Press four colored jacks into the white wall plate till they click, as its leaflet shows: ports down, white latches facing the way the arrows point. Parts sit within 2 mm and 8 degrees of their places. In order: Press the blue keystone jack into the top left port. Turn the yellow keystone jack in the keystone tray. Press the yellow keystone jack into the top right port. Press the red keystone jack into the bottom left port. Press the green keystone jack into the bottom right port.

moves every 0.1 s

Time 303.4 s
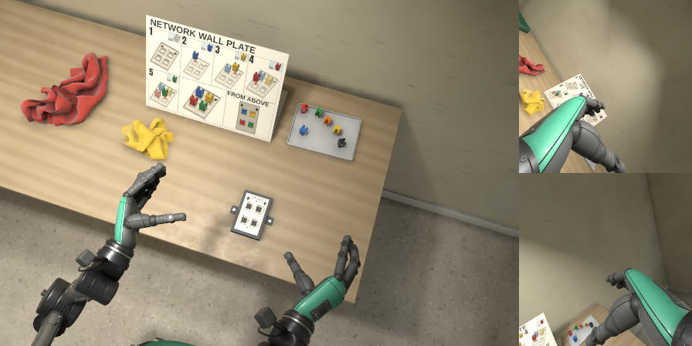C569 R526725294497544590594471518096t515488623i521606624m504606625r487607622l472604602e542787230 L453726323589497545545493411096t515512623i521394624m504394625r487393622l472396602e379799277

hold
Rm500498500
Ri498500500m500481499r500489501l500498501
Ri496500500m500456485r500458494l502476507
Ri495500500m502446462r502437467l506446496
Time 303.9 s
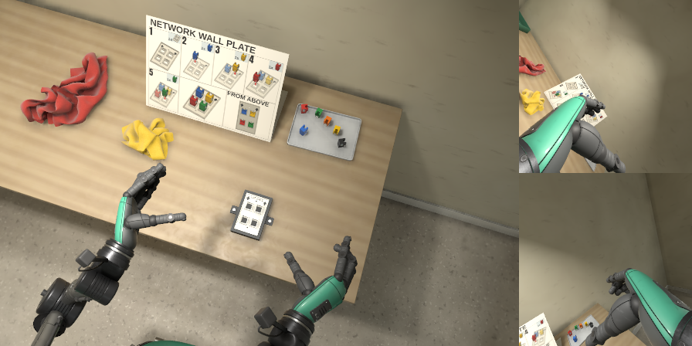C569 R526725294497544590594471518085t515488623i518605624m504570616r487574619l473587608e542787230 L453726323589497545545493411096t515512623i521394624m504394625r487393622l472396602e379799277

Rm502461457r503452448l507440467
Ri498500500m502484471l504464455
Rl501491467
Rm500499494l500501486
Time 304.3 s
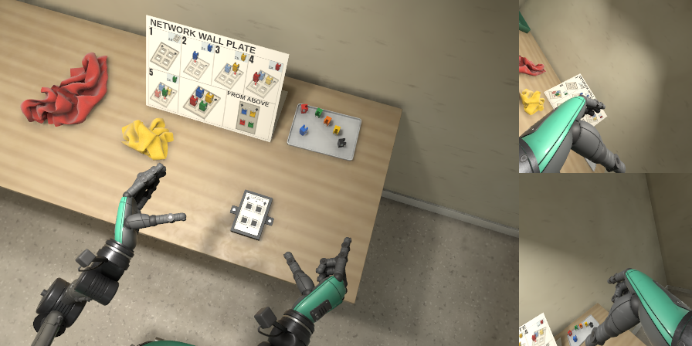C569 R526725294497544590594471518071t515488623i515605624m506543578r490540571l478538564e542787230 L453726323589497545545493411096t515512623i521394624m504394625r487393622l472396602e379799277

Rm500500495r500500495l501500495
R500497499l501501497e495500503 L500497499
R499490498r500500498e487499508 L500489498e499490498
R499481498501500500500r500500499e480493510 L499480498501500500500e498481496
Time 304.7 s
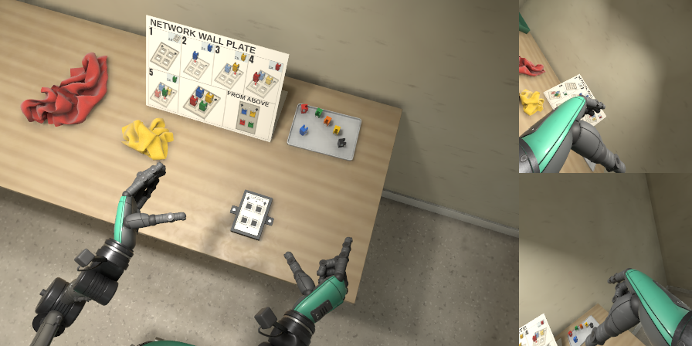C569 R526722294496544590594471518072t515488623i515606624m506543574r490540567l479539560e540786231 L454723323589497545545493411096t515512623i521394624m504394625r487393622l472396602e379797277

R499474498e478487511 L499474498e498475496
R499472499e479483511 L499472498e499473496
R500474500e481482509 L500474499e499473496
R500478501e483484504 L500478501e497476495
